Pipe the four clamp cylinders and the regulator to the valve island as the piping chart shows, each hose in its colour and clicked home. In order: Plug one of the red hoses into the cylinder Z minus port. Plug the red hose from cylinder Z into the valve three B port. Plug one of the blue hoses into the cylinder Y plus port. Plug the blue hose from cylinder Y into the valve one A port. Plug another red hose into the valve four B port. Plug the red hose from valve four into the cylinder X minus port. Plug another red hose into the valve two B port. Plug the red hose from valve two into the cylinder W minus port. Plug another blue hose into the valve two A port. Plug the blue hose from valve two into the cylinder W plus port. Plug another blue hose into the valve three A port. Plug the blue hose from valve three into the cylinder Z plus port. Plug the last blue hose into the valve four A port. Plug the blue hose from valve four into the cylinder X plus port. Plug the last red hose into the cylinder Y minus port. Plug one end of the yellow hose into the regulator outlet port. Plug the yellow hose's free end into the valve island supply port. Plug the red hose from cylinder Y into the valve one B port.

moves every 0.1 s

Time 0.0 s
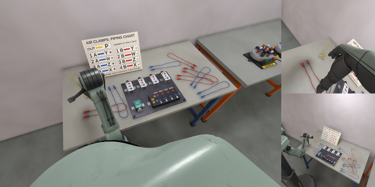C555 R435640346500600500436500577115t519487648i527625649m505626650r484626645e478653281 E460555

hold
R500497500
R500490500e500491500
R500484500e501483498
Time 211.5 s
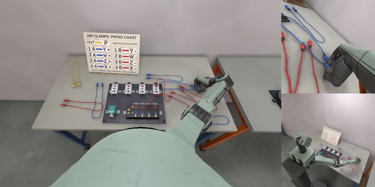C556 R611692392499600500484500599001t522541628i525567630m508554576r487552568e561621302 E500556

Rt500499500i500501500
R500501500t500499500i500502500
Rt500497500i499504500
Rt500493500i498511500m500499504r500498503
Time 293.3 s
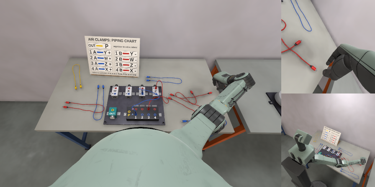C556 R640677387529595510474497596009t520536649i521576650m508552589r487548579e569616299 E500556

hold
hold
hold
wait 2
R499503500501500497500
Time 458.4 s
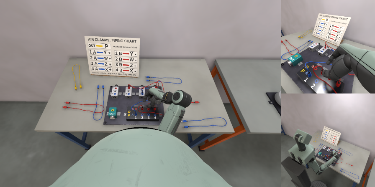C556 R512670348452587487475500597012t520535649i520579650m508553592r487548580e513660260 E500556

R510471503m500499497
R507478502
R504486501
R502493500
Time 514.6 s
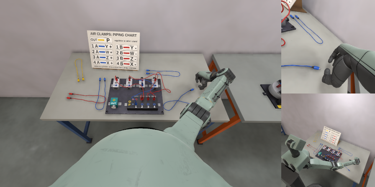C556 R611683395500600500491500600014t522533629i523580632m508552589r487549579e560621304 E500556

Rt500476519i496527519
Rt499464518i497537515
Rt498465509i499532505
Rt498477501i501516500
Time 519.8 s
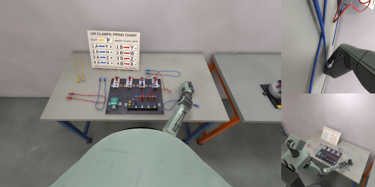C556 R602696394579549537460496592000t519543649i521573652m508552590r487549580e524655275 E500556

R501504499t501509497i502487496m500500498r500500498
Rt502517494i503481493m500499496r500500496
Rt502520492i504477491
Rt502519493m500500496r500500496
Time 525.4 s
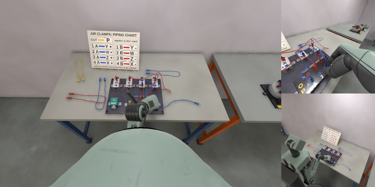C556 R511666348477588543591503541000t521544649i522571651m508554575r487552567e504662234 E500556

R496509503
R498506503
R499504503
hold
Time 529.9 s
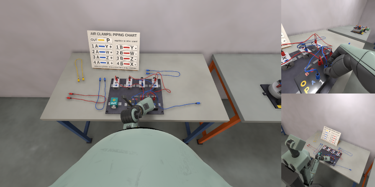C556 R507681354483586547591495542000t519544648i521570651m508554575r487552567e506661231 E500556

hold
hold
R500502500t501510497i502489496
R499500500t500501500i500499500
R499500501t500499500i500501500
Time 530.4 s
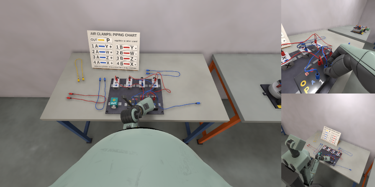C556 R506681354483587547591496542000t519544649i521570651m508554575r487552567e506661231 E500556

hold
R500500501t500499500i500500499
R500499501t500499500i500501500
R500498502t500496500i499504500
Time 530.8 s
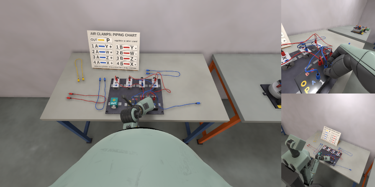C556 R506681354483587547591496542002t519542649i521572651m508554575r487552567e506661231 E500556

Ri499504500
R500499501
Rt501500500i500500499m500499505r500498504
Rr500499506
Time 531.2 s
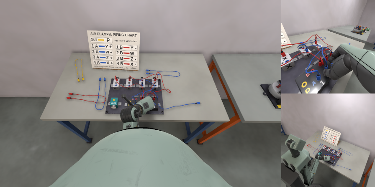C556 R506680355483587547591496542007t519538649i521576651m508554576r487551568e506661232 E500556

Rm500499510r500499506
Rt500502500i500498500m499500511r500498509
Rt500505500i500496500
R499500501t500505500
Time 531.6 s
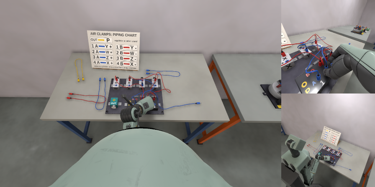C556 R506680355483587547591496542004t519540649i521573650m508553589r487548578e506661232 E500556

Rt500505500i500495500m500500501
Rt501506498i501494498
Rt502518493i503482493m500500497r500500497
Rt504530487i506471487m500500496r500500496
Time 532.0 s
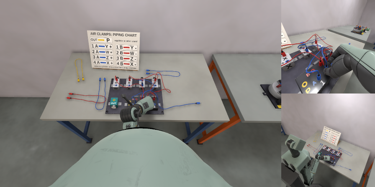C556 R506680355483587547591496542000t519542649i521571650m508553590r487548580e506661232 E500556

Rt504534485i506468485
R500500500m500500496r500500496
R501501499t505533485m500500496
R501502499r500500497
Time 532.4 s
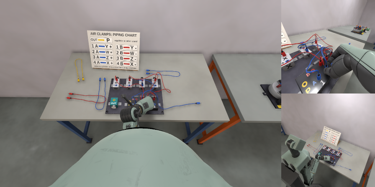C556 R506680355483587547591496542000t519544648i522570650m508553584r487548574e506661232 E500556

R501504499m500500496r500501497
R500506499
R500508499m500500496r500501497
R500510500
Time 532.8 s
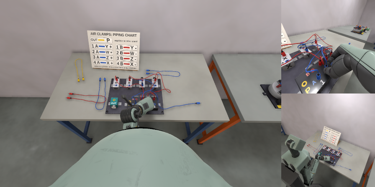C556 R506681355483586547591495541000t520545648i522570650m508553580r487549571e506661232 E500556

R500510500m500500497r500501497
R500510500
Rm500501498r500502498
hold
hold
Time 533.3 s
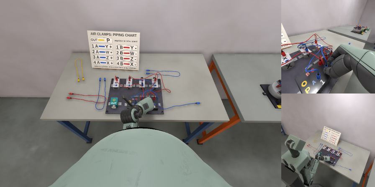C556 R506681355483586548591495541000t520545648i522570650m508554576r487552567e506661232 E500556

R501511500
R501511499
R501512499
R501511499
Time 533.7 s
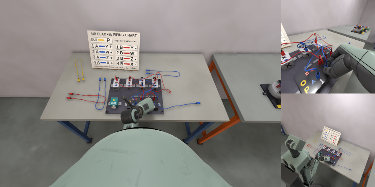C556 R506682355483586548591495541000t521545648i522570650m508554576r487552567e506661231 E500556

hold
R500508500
hold
hold
R500503500t501517494i502483494
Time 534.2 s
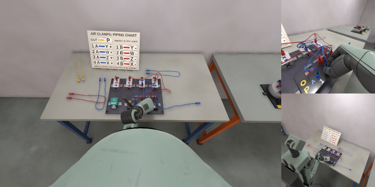C556 R506682355483586548591495542000t521544648i523570650m508554576r487552567e506661230 E500556

R499499501t500501500i500499500
R499499501t500499500i500501500
R500499500
R500498499t501500499i500500499
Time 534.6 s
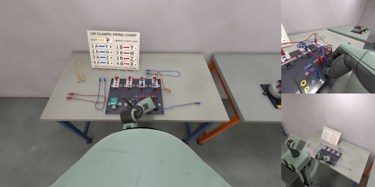C556 R506682354483587547591496542002t520542648i522572650m508554576r487552567e506661231 E500556

R501495498t501500499i500500499
R502489496t501495500i500504500m500500501r500500501
R503483493t500491500i499507500m500501504r500498506
R504476490t499493501i499506501m500499508r500497508
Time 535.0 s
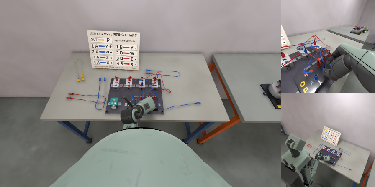C556 R507677352483587547591496542008t521538648i522576650m508554577r487551569e506661230 E500556

R505470489i499502500m500496507r500497508
R505468490i499499500m500498507r500499506
R504470491t499500500m500500506r500500504
R503478494r500500503
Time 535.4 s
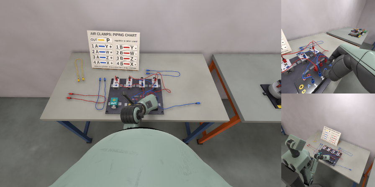C556 R509663348483587547591496542012t520534649i521578650m508552587r487549578e506661232 E500556

R502487496
R501494498m500500501
Rm500500501
hold
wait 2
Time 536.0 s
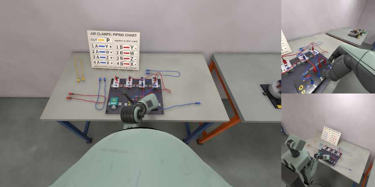C556 R510660346483587547591496542011t520534649i521578650m508552590r487548579e505662233 E500556

R504500501499498499500t500502500i500499500
R509500503497496499500t501509498i501492498m500500498r500500498
R517500505495493498500t500502500i500498500m499500500r500500501
R524501506493490496500t500508498i501492498m500500498r500500498
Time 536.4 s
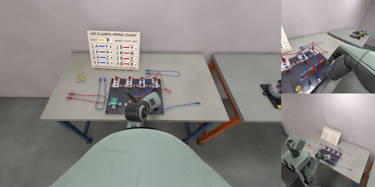C556 R514660348482589542588496548004t520540648i521573649m508552588r487548578e504662236 E500556

R529502507492487495500t499496501i499504501m500500501r500500501
R533501508492485494500
R538500509492484493500
R542499509491484492500
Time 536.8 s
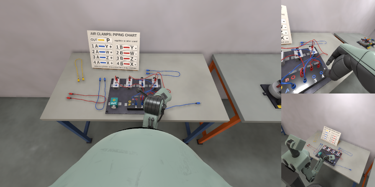C556 R529661350482595526574496567008t519537648i521576650m508552589r487548579e504662247 E500556

R545497510492484491500
R547495511493484491500
R549494510493485491500
R551493510494485491500
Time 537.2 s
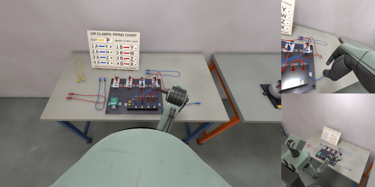C556 R550659354490599510555497583009t519536649i521576650m508552589r487548579e513660263 E500556

R553494511495485490500
R553496511496485490500
R553498510496485489500
R553501510496484488500
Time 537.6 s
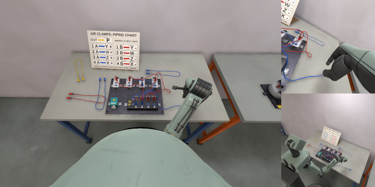C556 R574658359503600502533497594009t519536649i521576650m508552589r487548579e527655274 E500556

R551504510497484489500
R548506509499485489500
R542509507500486490500
R534513506500488491500
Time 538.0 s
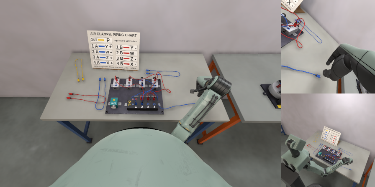C556 R597660363518598501509497600009t519536649i521576650m508553589r487548579e538650279 E500556

R527516505500491492500
R521520504500493494500
R516522503501495495500
R512522502501496496500
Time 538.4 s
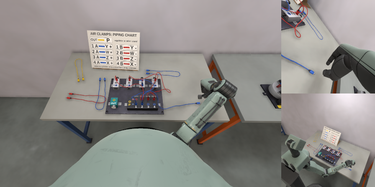C556 R608668365527596503496498600009t519536649i521576650m508553589r487548579e541648279 E500556

R509520502500496497500
R507516502500497497500
R505512501501498498500
R503508500
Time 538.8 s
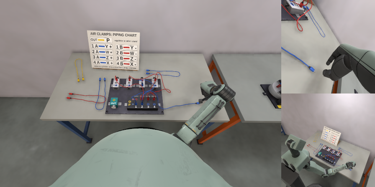C556 R611676365530595505491498600009t519536649i521576650m508553589r487548579e541648278 E500556

R502504500500499499500
R501501500
hold
hold
hold
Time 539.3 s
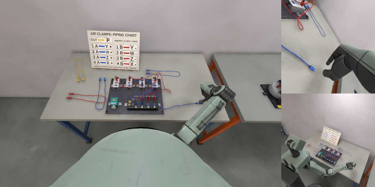C556 R612677365531595505490498600009t519536649i521576650m508553589r487548579e541648278 E500556

R498502499501500497500
R496506499501501493500
R494510499501501488500
R491514499501501484500
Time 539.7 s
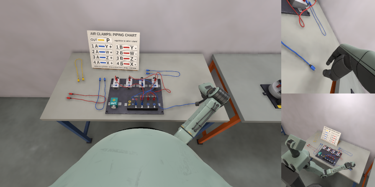C556 R611679365541591506491497600009t519536649i521576650m508553589r487548579e536652275 E500556

R489519498502501479500
R488521497502501475500
R489522497502502475500
R490522497502501477500
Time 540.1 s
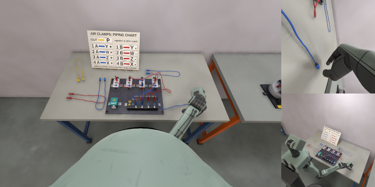C556 R608687364569572507493498600009t519536649i521576650m508553589r487548579e521659265 E500556

R492521498502500481500
R494520499502501485500
R496516499501501489500
R498513500501500493500
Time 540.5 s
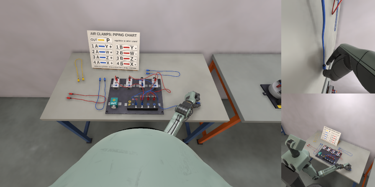C556 R606694363584554507493497600009t519536649i521576650m508553589r487548579e513661259 E500556

R499509500500499496500
R499506500500499497500
hold
hold
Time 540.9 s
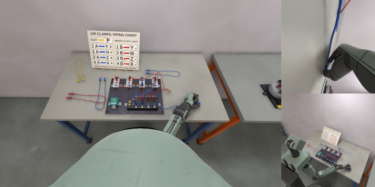C556 R606696364587549508492497600009t518536648i521576650m508553589r487548579e513661258 E500556

Rt502499500
hold
R500503500t502502500
Rt501504500i500497500
hold
Rt501505500i500496500
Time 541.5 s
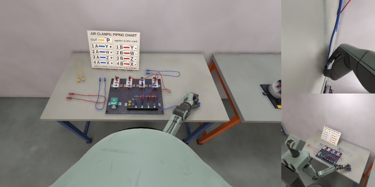C556 R606696364587549508492497600006t518539648i521575650m508552589r487548579e513661258 E500556

Rt501504500i501495500
Rt501504500i501495500
Rt501504500i501494500
Rt501504500i501493499
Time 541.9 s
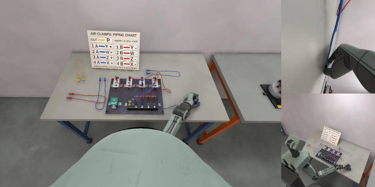C556 R606696364587549509492496600001t519542649i521573651m508552589r487548579e513661258 E500556

Rt501499500i501494499
Rt501506498i502490497m500500499r500500499
Rt502514495i503483494m500500496r500500497
Rt502521492i504478491r500500496
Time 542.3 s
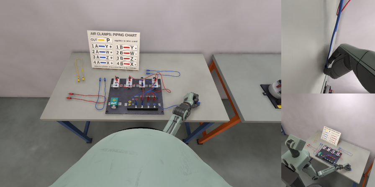C556 R606696364587549509492496600000t519543648i521571651m508553587r487548578e513661258 E500556

Rt502519493m500500496
Ri504479492m500500496r500500497
R500503499m500500496r500500497
R500499499m500500496r500500497
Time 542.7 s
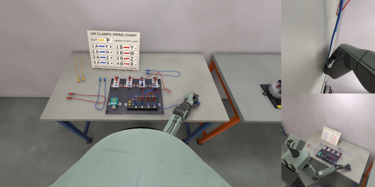C556 R606696364587549509492496600000t519544648i522571650m508553582r487548573e513661258 E500556

R500494499m500500496r500501497
R500486499r500501497
R500480500t502512496i502485495m500500497r500501497
R500483500t501507498i500490497m500500497r500501497
